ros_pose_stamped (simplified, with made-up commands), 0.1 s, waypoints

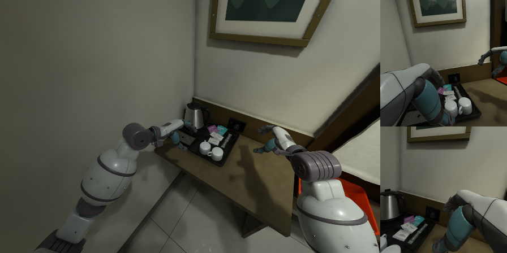R 618 -324 1002, 50 29 -82, 84 -40 38, 87, tips 21 4 153, 30 111 155, 5 111 155. L 617 27 1003, 10 -57 -82, -84 38 -37, 85, tips 22 -6 153, 30 -111 155, 6 -111 155. Base. Head 2 42. Camera 188 3 1471, 74 3 -67, 4 -100 0
right_pose: {position: {x: 0.6180, y: -0.3236, z: 1.0023}, orientation: {x: 0.780, y: 0.547, z: 0.303, w: 0.029}}
right_gripper: {position: 0.0866}
right_thumb: {thumb_x: 0.0213, thumb_y: 0.0041, thumb_z: 0.1533}
right_index: {index_x: 0.0296, index_y: 0.1111, index_z: 0.1546}
right_middle: {middle_x: 0.0054, middle_y: 0.1110, middle_z: 0.1549}
left_pose: {position: {x: 0.6172, y: 0.0270, z: 1.0033}, orientation: {x: 0.476, y: -0.825, z: 0.285, w: 0.102}}
left_gripper: {position: 0.0846}
left_thumb: {thumb_x: 0.0217, thumb_y: -0.0058, thumb_z: 0.1534}
left_index: {index_x: 0.0302, index_y: -0.1109, index_z: 0.1551}
left_middle: {middle_x: 0.0055, middle_y: -0.1108, middle_z: 0.1546}
base: {forward: 0.0000, left: 0.0000, turn_left: 0.000}
head: {pan: 0.036, tilt: 0.732}

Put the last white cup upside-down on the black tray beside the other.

finished: true
